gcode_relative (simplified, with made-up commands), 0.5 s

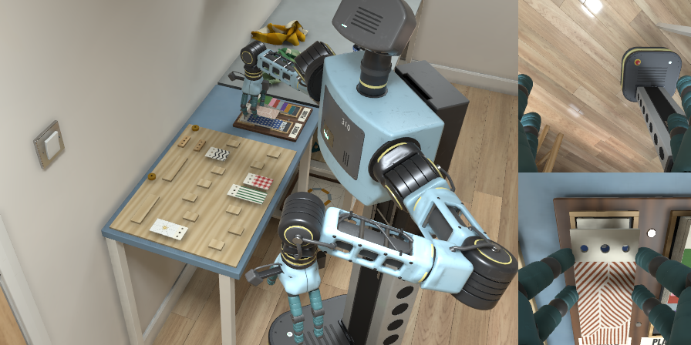R 90 -647 64, -1 0 -100, -66 -75 1, 45, tips 18 -30 130, 19 31 131, -19 31 131, -19 -30 131. L 384 369 397, 0 0 -100, 0 -100 0, 112, tips 19 66 131, 19 -66 131, -19 -66 131, -19 66 131. Base. Camera 676 936 1288, -27 -69 -67, -94 35 2

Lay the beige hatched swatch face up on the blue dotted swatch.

T1 G91 G1 X0.6 Y0.0 Z-6.9 A0.0 B0.0 C0.0 S30.3
